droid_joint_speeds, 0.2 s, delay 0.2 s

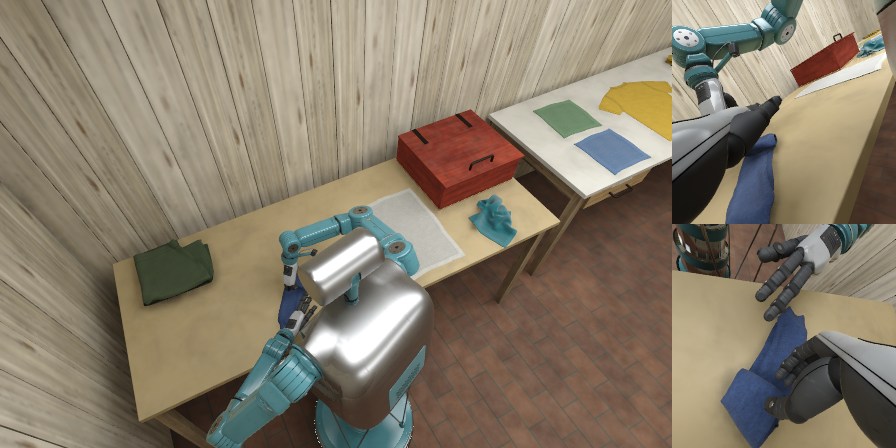R joints 70 28 -77 98 76 -81 -42, 430 -93 882, 13 -36 -93, -29 88 -38, 26, tips 15 26 124, 21 67 125, 4 67 125. L joints 30 47 -74 127 27 -24 24, 283 1 849, -1 -48 -88, -49 77 -41, 29, tips 56 -104 74, 27 -144 96, 4 -153 102. Torso joints 319. Base. Camera -281 397 2299, 43 -44 -78, -75 -66 -4

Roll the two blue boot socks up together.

[-0.17, 0.28, 0.24, -0.11, 0.45, 0.28, -0.42, 0.73, 0.000, 0.000, 0.000, 0.000, 0.000, 0.000, 0.000, 0.000, 0.000, 0.00, 0.00, 0.00, 0.00, 0.00, 0.00, 0.00, 0.69, 0.000, 0.000, 0.000, 0.000, 0.000, 0.000, 0.000, 0.000, 0.000, 0.000, 0.000, 0.000, 0.00]
